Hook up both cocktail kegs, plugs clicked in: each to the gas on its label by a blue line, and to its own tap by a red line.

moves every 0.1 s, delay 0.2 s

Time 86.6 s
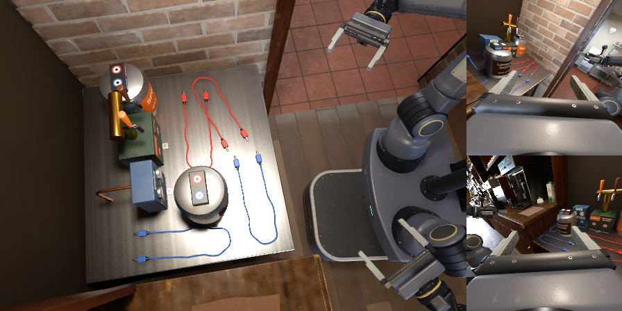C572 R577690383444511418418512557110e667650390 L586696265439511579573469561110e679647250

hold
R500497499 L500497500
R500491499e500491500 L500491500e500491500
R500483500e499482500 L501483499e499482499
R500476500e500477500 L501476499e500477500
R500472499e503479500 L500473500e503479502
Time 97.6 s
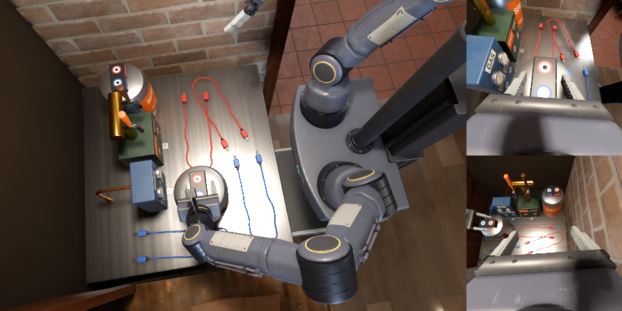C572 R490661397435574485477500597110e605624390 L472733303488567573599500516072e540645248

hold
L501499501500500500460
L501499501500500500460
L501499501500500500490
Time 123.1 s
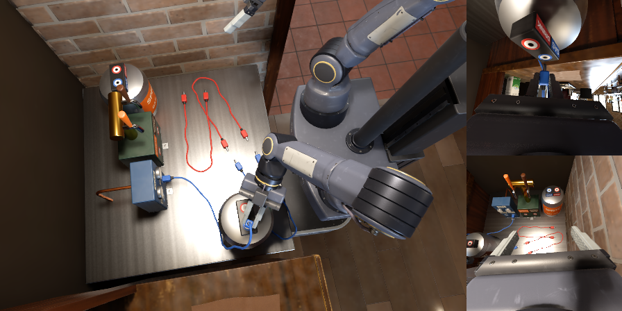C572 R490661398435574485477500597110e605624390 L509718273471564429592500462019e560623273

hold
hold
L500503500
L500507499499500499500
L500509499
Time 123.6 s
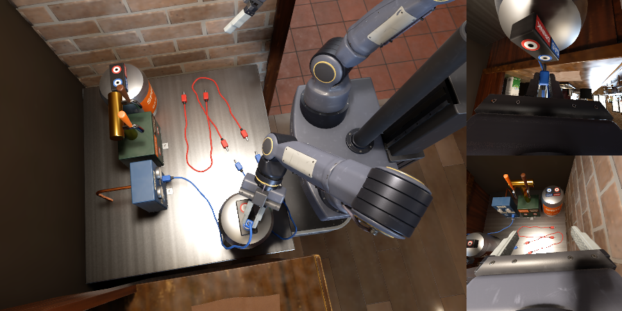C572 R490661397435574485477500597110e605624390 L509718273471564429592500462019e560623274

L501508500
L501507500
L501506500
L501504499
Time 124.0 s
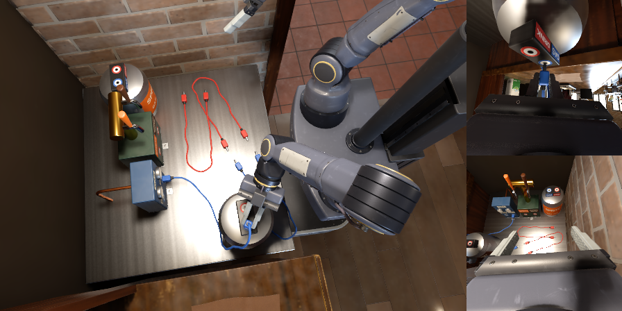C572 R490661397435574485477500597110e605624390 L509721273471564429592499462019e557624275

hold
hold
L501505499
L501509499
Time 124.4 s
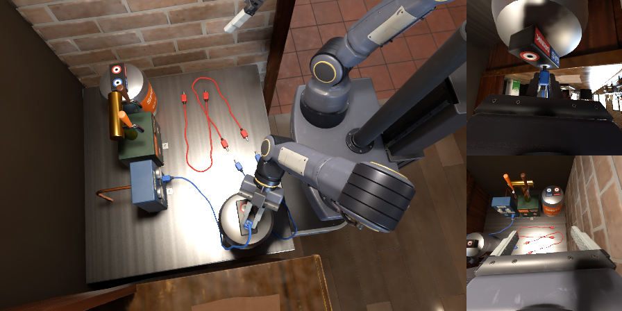C572 R490661398435574485477500597110e605624390 L509723273471564428592499462019e555624276

L500512499
L500512498
L500511498
hold
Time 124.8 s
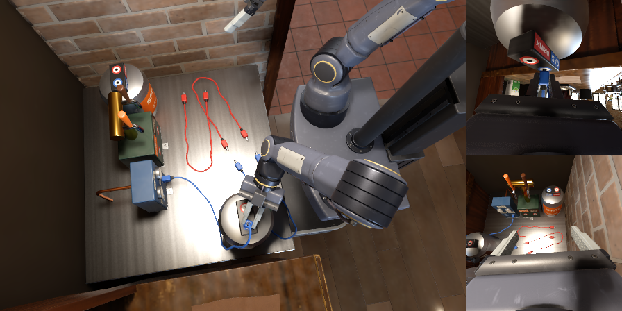C572 R491660398435574485477500597110e605624390 L509724273471562428592499462019e553625277

hold
L500503498
L500500498
L500499498
L500498498
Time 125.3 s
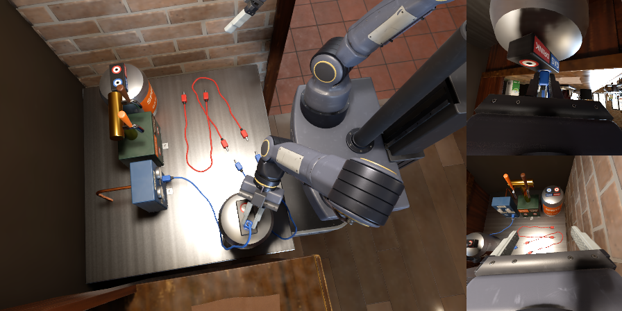C572 R491661398435574485477500597110e605624390 L509725273471563428592499462019e552626277

L500498499500500500500
hold
hold
L500499499500500500515
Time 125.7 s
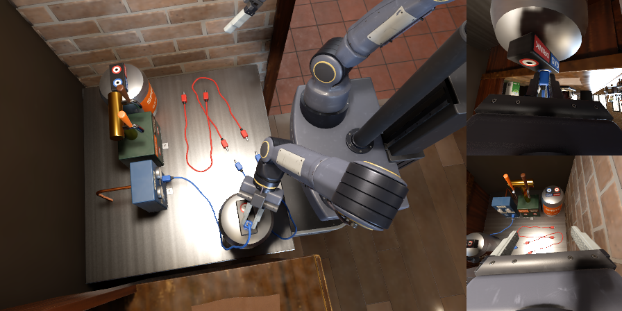C572 R490661398435574485477500597110e605624390 L509725273471565429592499461019e553625276

L500499500
hold
hold
hold
L501500500
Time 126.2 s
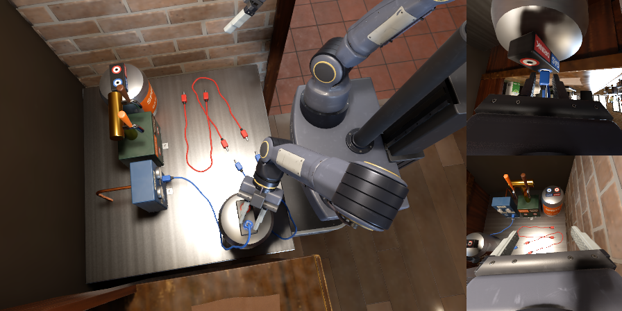C572 R490661397435574485477500597110e605624390 L509725273471565429592499461034e553625276

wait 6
L501500499
hold
L501500500
hold
L501499502
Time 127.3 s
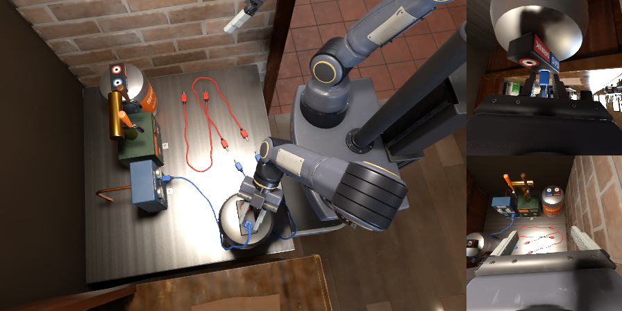C572 R490661397435574485477500597110e605624390 L509726273471565429592498461034e553625276

L504493507
L507485515
L509478526502499502500
L510474535504498505506
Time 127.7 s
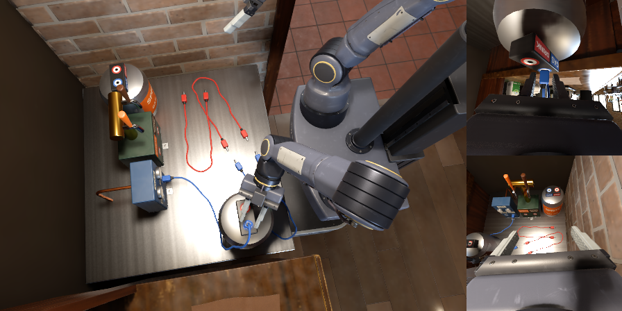C572 R490661397435574485477500597110e605624390 L510724275471565429592498462034e554625277

L506476535507495509500
L501482529510494512500
L497485526512493514500
L496487526512494515500
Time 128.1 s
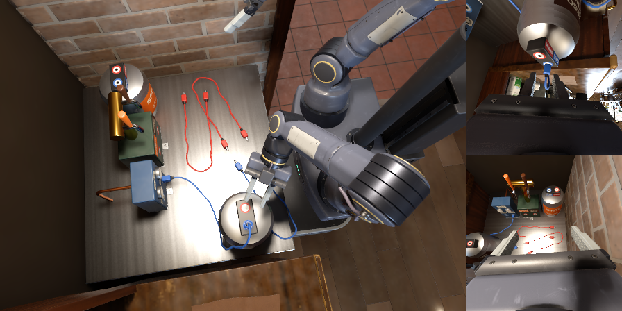C572 R490661398435574485477500597110e605624390 L512714289469567433594510466034e560622278

L494489526512495514500
L492491526513495513500
L489494527514496513500
L489499527514497513500
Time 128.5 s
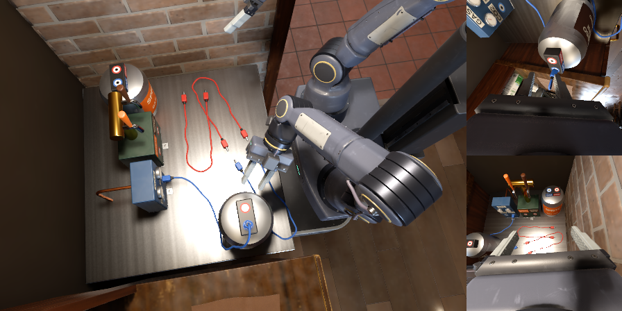C572 R490661398435574485477500597110e605624390 L510709300459570442591534478040e563621278

L488507528516497513500
L488514527516498511500
L489522523517498509500
L491526520518499508500
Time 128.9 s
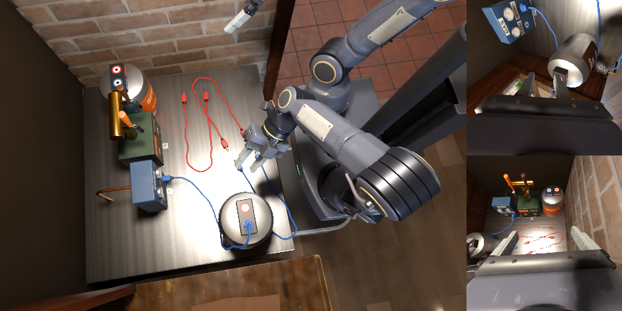C572 R490661398435574485477500597110e605624390 L504711313448573457583556494040e562621281

L493531517519499507500
L496532514519500506500
L498534512519500503500
L499535511520500501500
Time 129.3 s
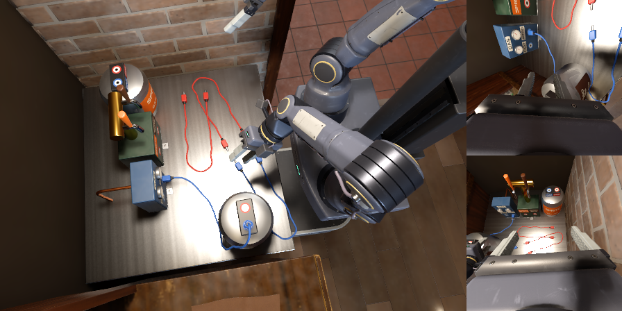C572 R490661398435574485477500597110e605624390 L501722319441576473577563509040e558622283

L500534509520500498500
L502534508520500497500
L503533507520500496500
L503532506519499494500
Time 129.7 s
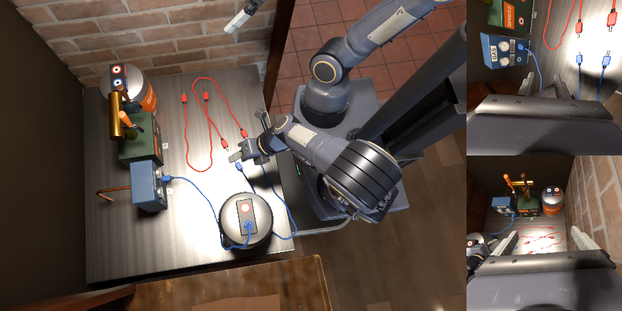C572 R490661398435574485477500597110e605624390 L500736324441580495577558526040e552625285

L504531505518498493500
L505531506518498492500
L505529506518498492500
L506530505518498492500
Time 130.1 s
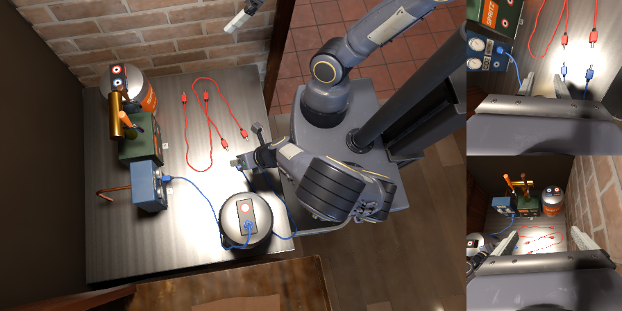C572 R490661398435574485477500597110e605624390 L501750326448584516580542542040e540632280

L507530505514498494500
L508531505509498496500
L507526505504499498500
L506520503
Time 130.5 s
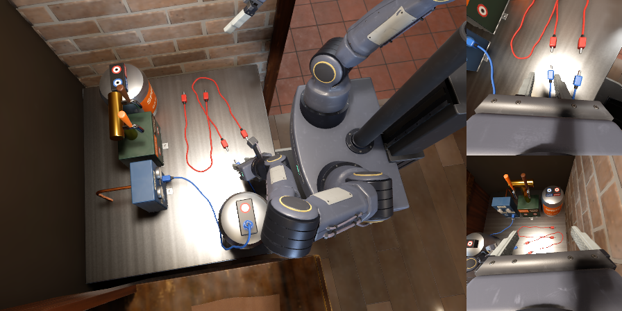C572 R490661397435574485477500597110e605624390 L504763329456583533582523552040e525648266

L504511501
hold
hold
L501499500
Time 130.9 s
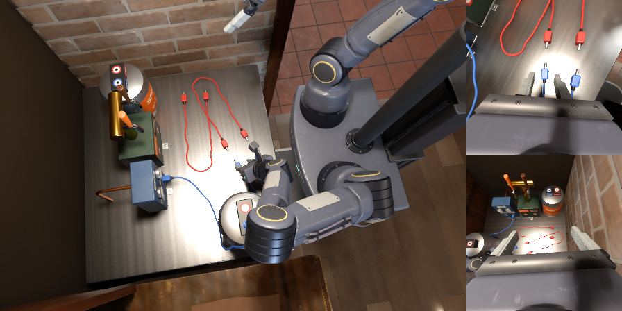C572 R490661397435574485477500597110e605624390 L506771330457583535582521553040e517660263

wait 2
L497506502501499500500
L494514503
L494519503500499500500
L495519504
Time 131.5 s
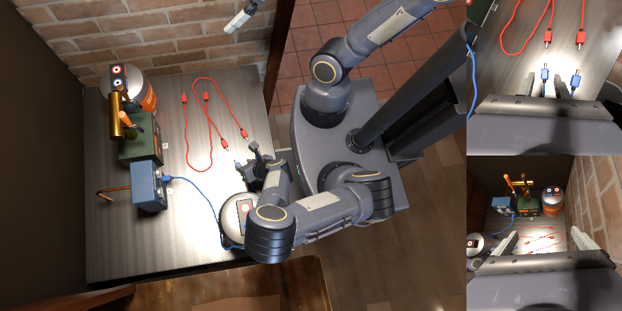C572 R490661398435574485477500597110e605624390 L505772330456583535582521553040e516662263

L497516504
L498513502
L500507501
hold
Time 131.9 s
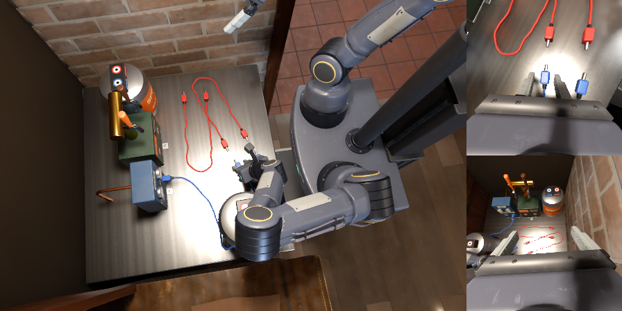C572 R490661398435574485477500597110e605624390 L502780332456583535582521554040e511672265

hold
L501499500500500500460
hold
hold
hold
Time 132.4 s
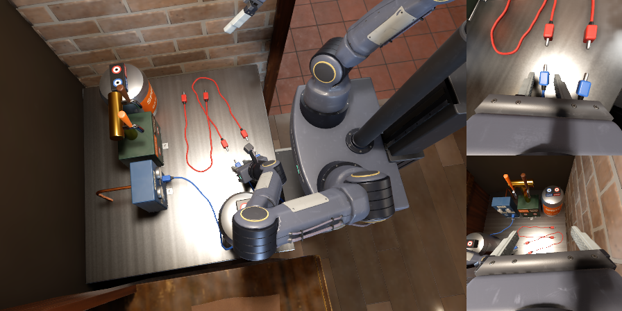C572 R490661397435574485477500597110e605624390 L502781332456583535582521554040e511673265

hold
hold
hold
hold
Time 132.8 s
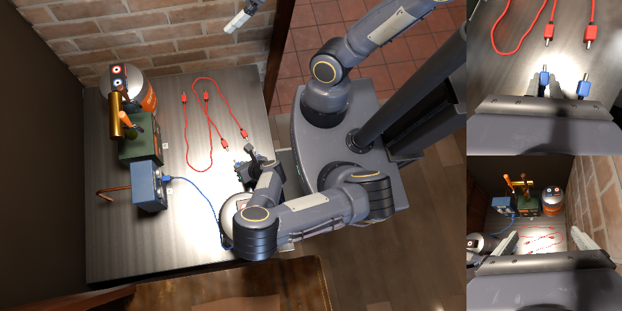C572 R490661397435574485477500597110e605624390 L502781332456583535582521554019e511673265

L499489502
L497478504500499500500
L494465507499494501500
L492458508498488502500
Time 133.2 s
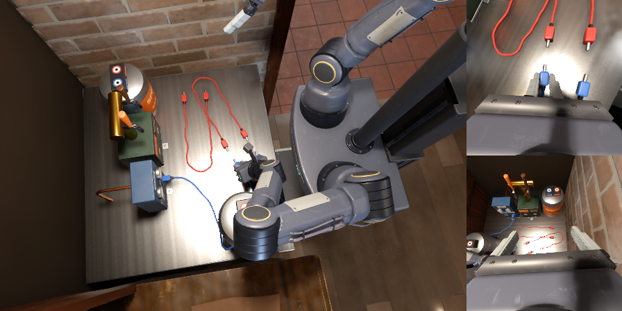C572 R490661397435574485477500597110e605624390 L502777333456583534581521554019e512668266

L490456508497484503500
L487457506496482504500
L484458504497481504500
L481459501498480504500
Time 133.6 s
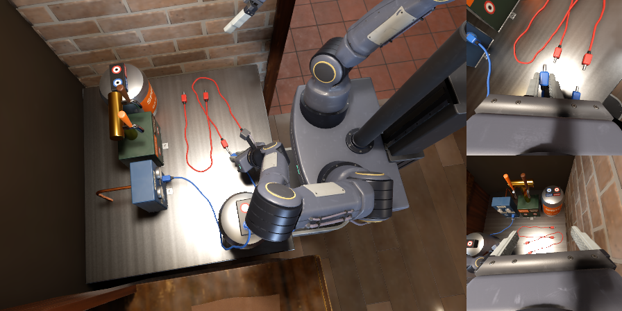C572 R490661398435574485477500597110e605624390 L498762335448582523570525567019e519653273

L476463496498480503500
L470467490499480503500
L465479482500480503500
L462491474501480502500
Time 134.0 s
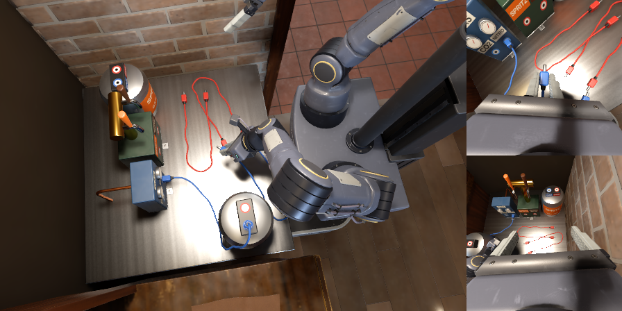C572 R490661398435574485477500597110e605624390 L487744334440580503544531584019e530639282

L462506469501480501500
L463516465502480501500
L467525464503480500500
L471529465504481500500
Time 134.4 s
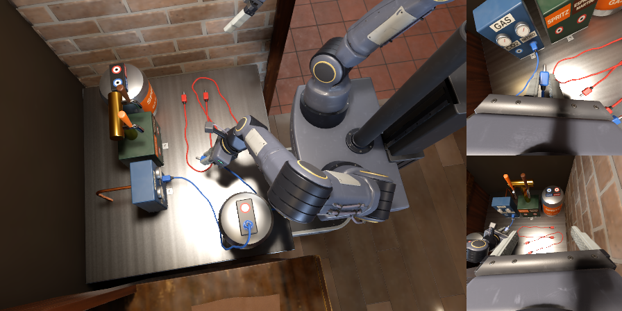C572 R490661398435574485477500597110e605624390 L471745322440579486517529594019e527642281

L472534466505481499500
L473535468505482498500
L477532473504487498500
L480527480503492499500
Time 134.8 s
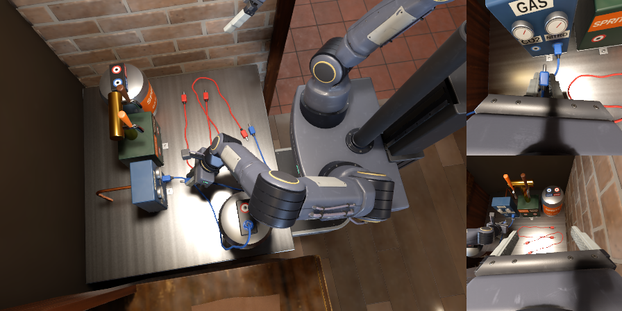C572 R490661398435574485477500597110e605624390 L459757309446581477494524597019e520650279

L482517487
L484507494
L491501498500500500500
L497499500
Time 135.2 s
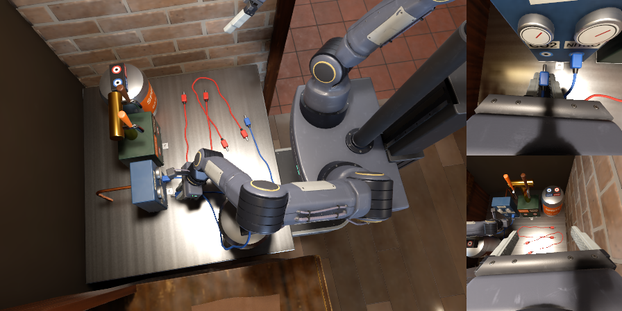C572 R490661397435574485477500597110e605624390 L451768302450583474484521596019e514660277

hold
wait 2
L498499500
L494499499
L493499499
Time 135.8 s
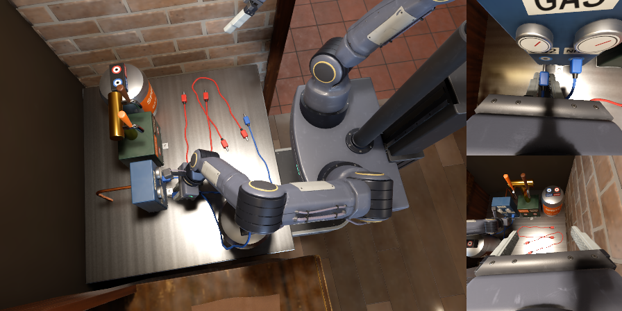C572 R490661398435574485477500597110e605624390 L449768301450583474484521596019e513661277

L493499499
L493499499
L494499498
L496499499
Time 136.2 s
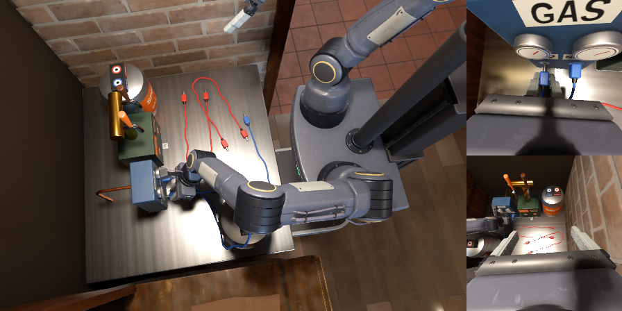C572 R490661398435574485477500597110e605624390 L446768301450583474484521596019e512663277

hold
L499498500
hold
hold
